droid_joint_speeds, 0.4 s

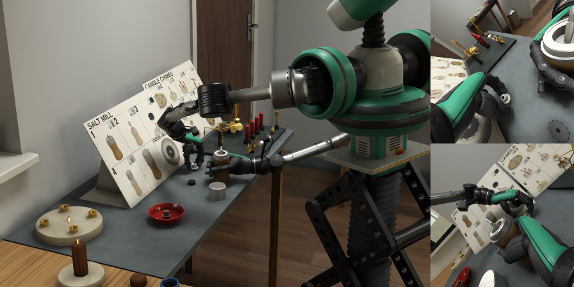R joints 33 -2 -76 63 76 19 39, 427 285 65, 2 99 -10, 100 -1 5, 0, tips 15 36 121, 20 58 123, 5 40 115, -12 50 120, -28 95 107. L joints 80 41 -105 52 139 -55 -88, 565 261 26, -1 0 -100, -24 97 0, 29, tips 15 -24 124, 24 -69 125, 6 -69 125, -10 -40 66, -22 -39 59. Torso joints 292. Base. Camera -1098 1409 899, 75 -56 -37, -60 -80 0

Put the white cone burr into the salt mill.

[0.00, 0.00, 0.00, -0.01, 0.00, 0.00, 0.01, 1.00, 0.000, 0.000, 0.000, 0.000, 0.000, 0.000, 0.000, 0.000, 0.000, 0.000, 0.000, 0.000, 0.000, 0.000, 0.000, 0.00, 0.00, 0.00, 0.00, 0.00, -0.01, 0.00, 0.83, 0.000, -0.013, 0.000, 0.000, 0.021, 0.000, 0.000, 0.018, 0.000, 0.000, 0.000, 0.000, 0.000, 0.000, 0.000, 0.000, 0.000, 0.000, 0.000]
